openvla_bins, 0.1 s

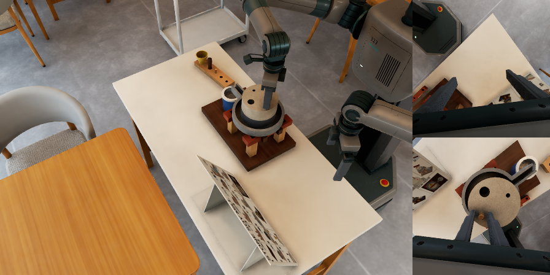R 223 -131 1304, 4 59 81, 26 -78 56, 32. L 419 71 1171, 4 59 80, -5 81 -59, 128. Base. Camera 1258, -4 -59 -81

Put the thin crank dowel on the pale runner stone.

128 125 124 128 128 128 63 128 128 128 128 128 128 255 128 128 128
